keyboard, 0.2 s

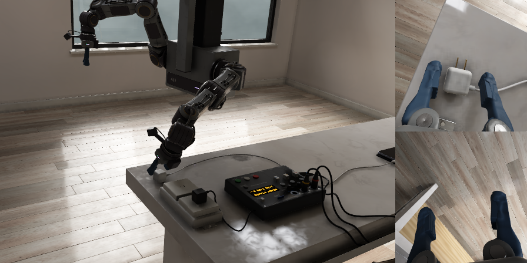R -452 408 1777, -6 99 -11, -28 9 96, 72. L -78 600 1190, -35 84 41, 76 0 65, 49. Base. Camera 645, 3 37 93, 100 -7 0

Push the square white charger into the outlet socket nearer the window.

L> a1 f10 w2
